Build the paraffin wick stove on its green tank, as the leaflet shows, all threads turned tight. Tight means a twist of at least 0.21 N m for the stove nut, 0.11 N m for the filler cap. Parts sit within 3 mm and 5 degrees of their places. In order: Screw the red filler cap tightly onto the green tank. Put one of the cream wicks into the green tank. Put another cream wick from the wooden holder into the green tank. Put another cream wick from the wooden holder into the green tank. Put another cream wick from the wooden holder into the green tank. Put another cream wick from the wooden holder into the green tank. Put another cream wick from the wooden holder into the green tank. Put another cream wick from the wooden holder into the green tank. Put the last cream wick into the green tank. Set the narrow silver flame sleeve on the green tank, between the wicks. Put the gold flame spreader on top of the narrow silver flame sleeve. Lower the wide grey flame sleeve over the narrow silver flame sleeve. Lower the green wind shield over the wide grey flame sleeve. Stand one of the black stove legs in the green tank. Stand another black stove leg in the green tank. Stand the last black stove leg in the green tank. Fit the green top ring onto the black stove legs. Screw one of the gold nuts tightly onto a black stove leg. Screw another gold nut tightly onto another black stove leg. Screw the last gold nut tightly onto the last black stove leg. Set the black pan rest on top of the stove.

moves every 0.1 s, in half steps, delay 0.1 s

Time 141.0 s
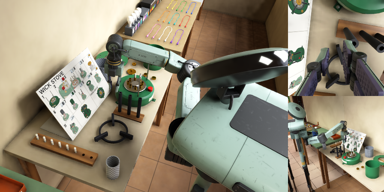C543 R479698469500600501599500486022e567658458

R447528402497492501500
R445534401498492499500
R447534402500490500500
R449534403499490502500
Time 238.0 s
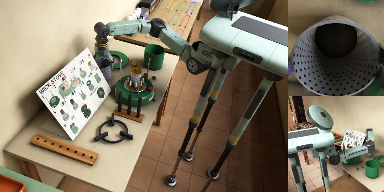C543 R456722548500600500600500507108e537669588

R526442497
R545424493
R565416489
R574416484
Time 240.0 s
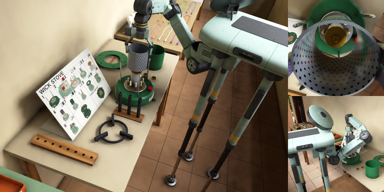C543 R509670512500600500600500508108e554638585

hold
hold
R498512499
R497530496
R496562498
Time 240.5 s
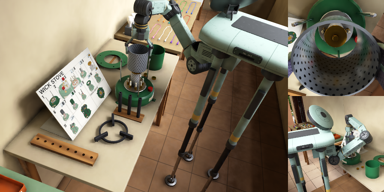C543 R509671512500600500600500507108e554638586

R498590499e492538521
R500604500e491546524
R502602501e490544522
R502582501
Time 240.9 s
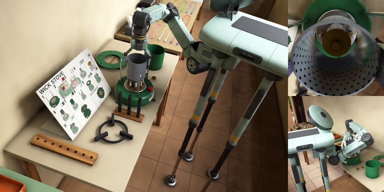C543 R508687512500600500600500507108e552645589

R500558500
R500536500
R500522500
hold
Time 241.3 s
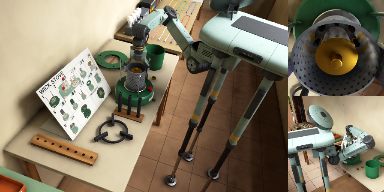C543 R508701512500600500600500507108e551650591

hold
R500500500
hold
R500500500500500500510
hold
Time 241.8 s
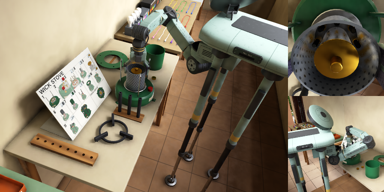C543 R509702512500600500600500507108e551650592

hold
hold
hold
hold
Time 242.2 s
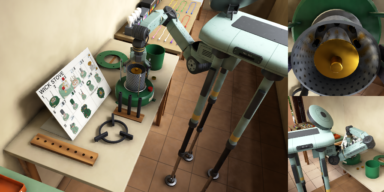C543 R509702512500600500600500507119e551650592

R500484500
R500466500
R502434501
R504414506498500499460e513472491
R516408527498500499460e530482507
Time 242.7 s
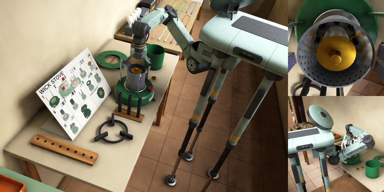C543 R509695512500600500600500507119e552647591

R530422554496500498460
R543442576494500499460
R551462588494500499460
R556484596494500499460e598530555
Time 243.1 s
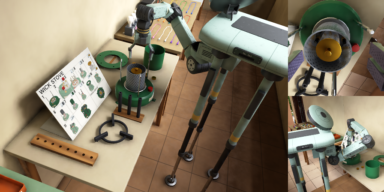C543 R514679521500600497600500507096e561646595

R555502595492500498460e607530549
R556516597492500498460e623530543
R556524597494500499460e627526532
R555528593495500497463e628522519
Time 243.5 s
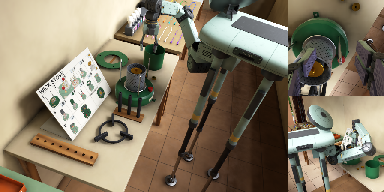C543 R525678541500600491600501507059e583652606

R554530592493500497500e630516506
R554530592492500498500e633506490
R555530595494500499500e628506483
R556528596494500499500e616506475
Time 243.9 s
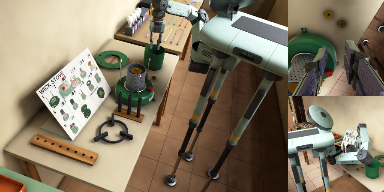C543 R536684560501599485600500508023e610656608

R552528591494500499500e598504471
R553530594494500499500e587508471
R554530592494500499500e575506469
R554530592494500499500e563506470
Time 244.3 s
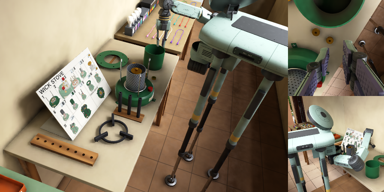C543 R547690579501598480600501508022e632658603

R548526585496500498500e549498472
R537520566496500498500e534486476
R524512542e518488484
R510506520
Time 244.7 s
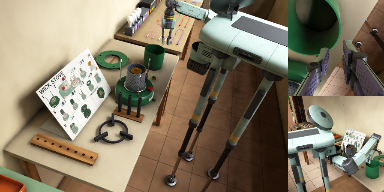C543 R557696596501597475600500507022e643659597

hold
hold
hold
hold
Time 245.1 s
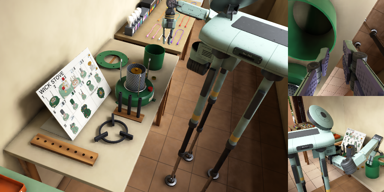C543 R558696598502597475600500508022e643658596

R500500500
R500508500
R500524500
R499546502
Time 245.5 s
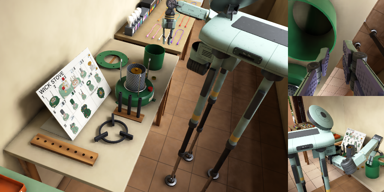C543 R558697598502597476600500508022e644658596

R498564504
R496562503
R497548501
R500526500
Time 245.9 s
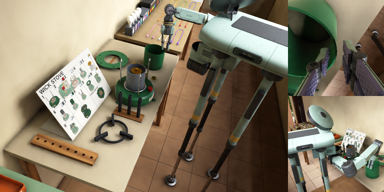C543 R558709599502597475600500508022e644663598

hold
hold
hold
R500500500500500500478
hold
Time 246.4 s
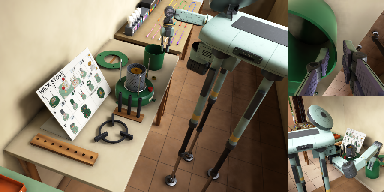C543 R558711599502597475600500508022e645665598

hold
hold
hold
hold
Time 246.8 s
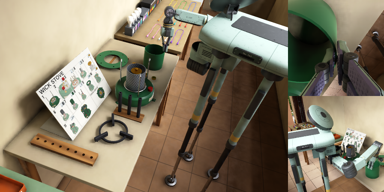C543 R558711599502597475600500508003e645665598

hold
hold
hold
hold
R500484500
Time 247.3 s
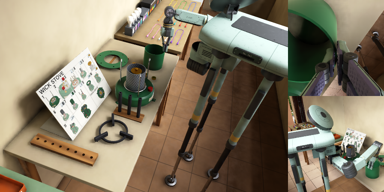C543 R558711599502597475600500508003e645665598

R498464499
R489432490
R479412479
R465406461499500502500
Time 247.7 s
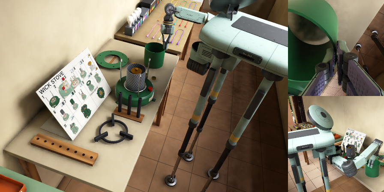C543 R557704598502597475600500507003e644661597

R457412446
R456418435499500502500
R460418430e455468507
R464416427e451480514
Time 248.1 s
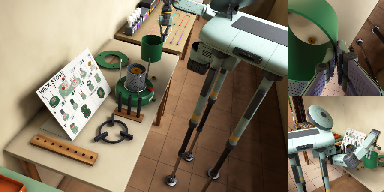C543 R549686588502597476600500508003e636649597

R466418428498500504500e443486517
R468420427e444480511
R471420426e445468500
R473416423e436468500
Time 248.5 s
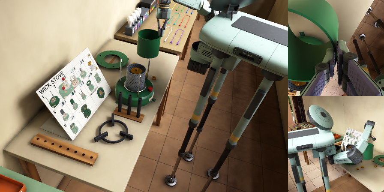C543 R542669573501597476600501507003e625645599

R474418424e439464493
R474418424e433464492
R475422422499500502500e429468491
R473436412e415482497
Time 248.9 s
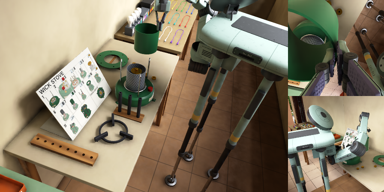C543 R537652558501597475600501507003e612637598

R474456401e405492499
R472478396e404496496
R472494391e410494488
R473508390e410498484
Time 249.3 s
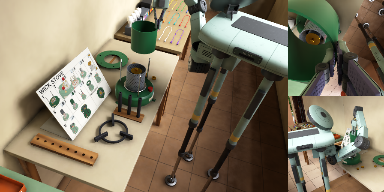C543 R532643538500597476600501507003e593633596

R476522398498498504500e411508486
R481552418e425526500
R488576450e460534514
R495574478e487532518
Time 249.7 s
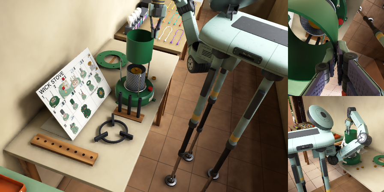C543 R527647517500597476600503508003e575634594

R498552495e501524516
R499526502
hold
hold
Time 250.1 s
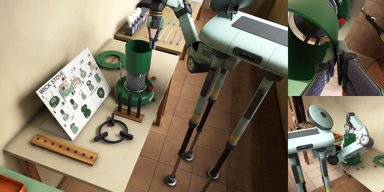C543 R526659514499597475600503508003e573639596

hold
R500508500501500503500
R500522500
R500544500501500503500
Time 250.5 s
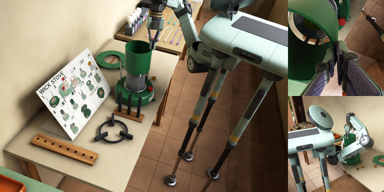C543 R526660514499597475600503508003e573639596

R499564502
R499582502e502538523
R500588500e500540522
R500586500e501538521
